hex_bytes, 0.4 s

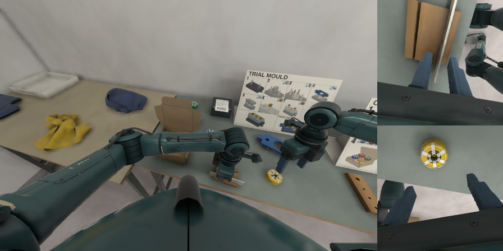R 362 422 205, 5 98 -22, 97 0 22, 80. L 130 486 208, 1 100 -1, -33 0 -94, 25. Base. Head 0 46. Camera 534, 0 72 70, 100 0 0

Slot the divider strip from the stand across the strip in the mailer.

8008008008008008004627FE802898800800800C4C800800800800800
